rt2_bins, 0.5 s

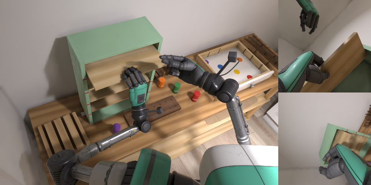R 399 262 597, -26 94 21, 83 32 -45, 9, tips 16 29 125, 15 64 125, 6 43 74, -10 40 66, -22 39 59. L 439 380 437, 68 72 14, -4 23 -97, 7, tips 16 -36 125, 22 -58 126, 4 -57 125, -12 -53 121, -28 -54 109. Base. Camera -130 236 1126, 57 10 -81, 30 -95 10

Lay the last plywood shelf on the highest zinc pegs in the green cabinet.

0 128 128 128 128 128 128 230 128 128 128 128 128 128 128 128 128 128 128 128 128 128 128 167 168 126 128 128 128 255 128 128 128 128 128 128 128 128 128 128 128 128 128 128 128 128 128 128
